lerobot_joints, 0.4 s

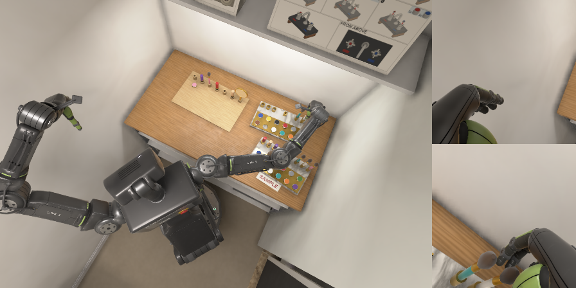R joints 106 115 -93 46 89 -57 -20, 87 -875 128, 0 -2 -100, 60 -80 1, 34, tips 15 21 124, 24 70 125, 5 71 125, -10 42 58, -22 40 54. L joints -34 147 91 88 106 -101 56, 400 128 535, 0 0 -100, -100 0 0, 96, tips 15 12 123, 21 -106 124, 4 -106 125, -13 -107 122, -28 -104 102. Torso joints 445. Base. Camera -180 -152 1304, 28 -15 -95, -48 -88 0
{"right_j1.pos": 105.5, "right_j2.pos": 115.3, "right_j3.pos": -93.0, "right_j4.pos": 46.1, "right_j5.pos": 89.0, "right_j6.pos": -57.1, "right_j7.pos": -19.8, "right_grip.pos": 36, "right_thumb_x.pos": 14.9, "right_thumb_y.pos": 21.2, "right_thumb_z.pos": 124.3, "right_index_x.pos": 23.6, "right_index_y.pos": 69.9, "right_index_z.pos": 125.5, "right_middle_x.pos": 5.4, "right_middle_y.pos": 70.8, "right_middle_z.pos": 125.2, "right_ring_x.pos": -9.8, "right_ring_y.pos": 41.9, "right_ring_z.pos": 58.4, "right_little_x.pos": -22.0, "right_little_y.pos": 40.3, "right_little_z.pos": 53.8, "left_j1.pos": -34.0, "left_j2.pos": 147.0, "left_j3.pos": 90.9, "left_j4.pos": 87.5, "left_j5.pos": 105.9, "left_j6.pos": -101.4, "left_j7.pos": 56.4, "left_grip.pos": 100, "left_thumb_x.pos": 15.0, "left_thumb_y.pos": 12.0, "left_thumb_z.pos": 123.1, "left_index_x.pos": 21.1, "left_index_y.pos": -105.6, "left_index_z.pos": 124.2, "left_middle_x.pos": 4.0, "left_middle_y.pos": -106.2, "left_middle_z.pos": 125.3, "left_ring_x.pos": -12.5, "left_ring_y.pos": -106.9, "left_ring_z.pos": 121.5, "left_little_x.pos": -28.1, "left_little_y.pos": -104.4, "left_little_z.pos": 102.2, "t1.pos": 445.1, "forward.pos": 0.0, "left.pos": 0.0, "turn_left.pos": 0.0}

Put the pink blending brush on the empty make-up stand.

{"right_j1.pos": 100.1, "right_j2.pos": 114.9, "right_j3.pos": -84.2, "right_j4.pos": 47.3, "right_j5.pos": 87.0, "right_j6.pos": -61.6, "right_j7.pos": -18.0, "right_grip.pos": 36, "right_thumb_x.pos": 15.0, "right_thumb_y.pos": 22.5, "right_thumb_z.pos": 123.9, "right_index_x.pos": 23.4, "right_index_y.pos": 71.1, "right_index_z.pos": 125.5, "right_middle_x.pos": 6.4, "right_middle_y.pos": 71.3, "right_middle_z.pos": 125.2, "right_ring_x.pos": -9.8, "right_ring_y.pos": 40.8, "right_ring_z.pos": 63.5, "right_little_x.pos": -21.3, "right_little_y.pos": 39.3, "right_little_z.pos": 58.6, "left_j1.pos": -34.0, "left_j2.pos": 147.0, "left_j3.pos": 90.9, "left_j4.pos": 87.5, "left_j5.pos": 105.9, "left_j6.pos": -101.4, "left_j7.pos": 56.4, "left_grip.pos": 100, "left_thumb_x.pos": 15.0, "left_thumb_y.pos": 12.0, "left_thumb_z.pos": 123.1, "left_index_x.pos": 21.1, "left_index_y.pos": -105.6, "left_index_z.pos": 124.2, "left_middle_x.pos": 4.0, "left_middle_y.pos": -106.2, "left_middle_z.pos": 125.3, "left_ring_x.pos": -12.6, "left_ring_y.pos": -106.9, "left_ring_z.pos": 121.5, "left_little_x.pos": -28.2, "left_little_y.pos": -104.4, "left_little_z.pos": 102.2, "t1.pos": 445.1, "forward.pos": 0.0, "left.pos": 0.0, "turn_left.pos": 0.0}
